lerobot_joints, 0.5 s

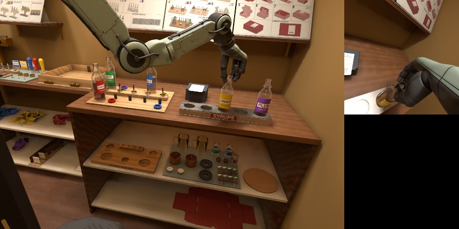R joints 21 31 83 4 -74 -6, 745 -214 198, 4 -1 -100, 97 -25 4, 30, tips 19 32 149, 31 81 150, 8 81 150, -13 49 79. Torso joints 787. Base. Camera -76 -617 439, 66 60 -45, 69 -72 4
{"j1.pos": 20.7, "j2.pos": 30.5, "j3.pos": 82.9, "j4.pos": 4.4, "j5.pos": -74.1, "j6.pos": -6.1, "grip.pos": 26, "thumb_x.pos": 19.4, "thumb_y.pos": 31.7, "thumb_z.pos": 148.6, "index_x.pos": 30.7, "index_y.pos": 80.5, "index_z.pos": 150.4, "middle_x.pos": 8.1, "middle_y.pos": 80.6, "middle_z.pos": 149.8, "ring_x.pos": -13.3, "ring_y.pos": 48.6, "ring_z.pos": 79.2, "t1.pos": 787.2, "forward.pos": 0.0, "left.pos": 0.0, "turn_left.pos": 0.0}

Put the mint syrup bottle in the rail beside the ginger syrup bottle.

{"j1.pos": 20.0, "j2.pos": 31.4, "j3.pos": 87.3, "j4.pos": 3.8, "j5.pos": -79.3, "j6.pos": -5.1, "grip.pos": 34, "thumb_x.pos": 19.4, "thumb_y.pos": 26.8, "thumb_z.pos": 148.7, "index_x.pos": 30.6, "index_y.pos": 85.5, "index_z.pos": 150.4, "middle_x.pos": 8.1, "middle_y.pos": 84.6, "middle_z.pos": 149.8, "ring_x.pos": -13.4, "ring_y.pos": 49.0, "ring_z.pos": 79.6, "t1.pos": 787.2, "forward.pos": 0.2, "left.pos": 0.0, "turn_left.pos": 0.0}
